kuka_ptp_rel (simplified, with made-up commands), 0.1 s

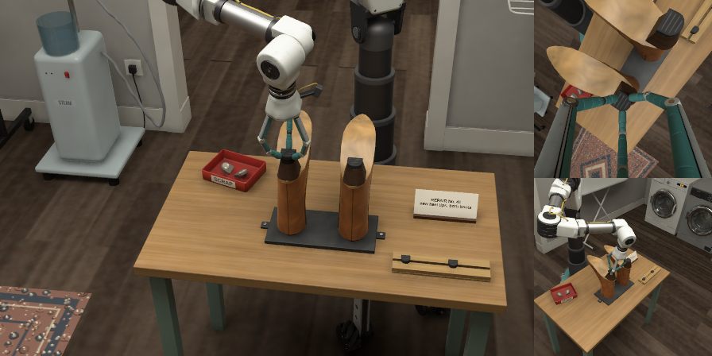R joints 65 86 -75 117 96 -88 64, 362 -456 263, -22 13 -97, 80 -54 -25, 25, tips 0 -17 198, 17 9 198, -18 9 199. Torso joints 468. Base. Camera 1676 -1037 1244, -75 30 -59, 40 92 -4

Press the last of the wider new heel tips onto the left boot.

PTP_REL {A1 -0.13, A2 -0.48, A3 -0.08, A4 -0.68, A5 0.31, A6 -0.28, A7 -0.21}
GRIP(33.8)
